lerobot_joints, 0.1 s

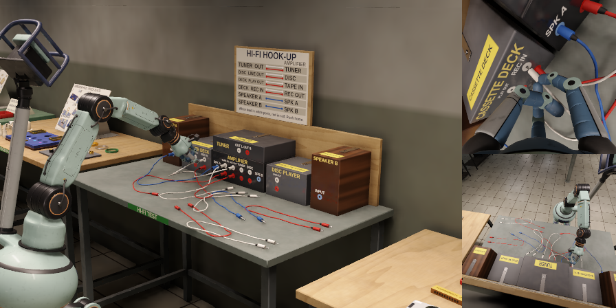R joints -8 16 87 -33 22 -150, 698 41 74, 71 -9 -70, -71 -9 -70, 14, tips 0 28 100, 8 3 143, -8 3 143. Torso joints 44. Base. Camera -935 -1950 745, 66 71 -24, 73 -68 0
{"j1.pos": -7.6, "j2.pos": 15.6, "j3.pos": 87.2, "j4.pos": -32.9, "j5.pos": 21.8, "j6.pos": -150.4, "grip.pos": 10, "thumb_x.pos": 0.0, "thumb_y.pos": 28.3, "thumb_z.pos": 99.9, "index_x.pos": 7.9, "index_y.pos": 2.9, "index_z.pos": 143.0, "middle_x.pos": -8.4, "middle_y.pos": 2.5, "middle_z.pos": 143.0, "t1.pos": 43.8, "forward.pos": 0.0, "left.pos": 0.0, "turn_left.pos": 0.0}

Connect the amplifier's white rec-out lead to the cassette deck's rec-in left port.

{"j1.pos": -7.5, "j2.pos": 16.0, "j3.pos": 86.5, "j4.pos": -32.4, "j5.pos": 21.9, "j6.pos": -150.9, "grip.pos": 0, "thumb_x.pos": 0.0, "thumb_y.pos": 28.2, "thumb_z.pos": 100.0, "index_x.pos": -3.7, "index_y.pos": -0.7, "index_z.pos": 136.0, "middle_x.pos": 2.6, "middle_y.pos": 0.7, "middle_z.pos": 137.1, "t1.pos": 43.8, "forward.pos": -0.1, "left.pos": 0.0, "turn_left.pos": 0.0}
